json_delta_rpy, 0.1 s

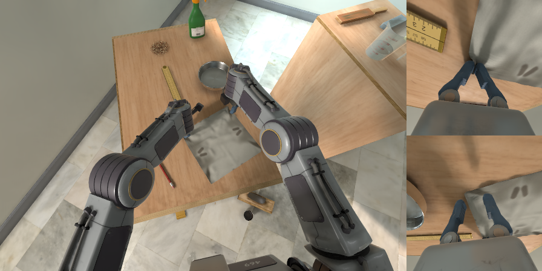R 550 -184 904, 0 0 -100, -93 -36 0, 32. L 479 10 874, 0 0 -100, -93 -37 0, 1. Base. Camera 215 -11 1504, 36 -7 -93, -19 -98 0

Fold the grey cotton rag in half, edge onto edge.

{"right": {"position": {"x": 4.0, "y": 1.9, "z": -5.7}, "grip": 0.39}, "left": {"grip": 0.00}}
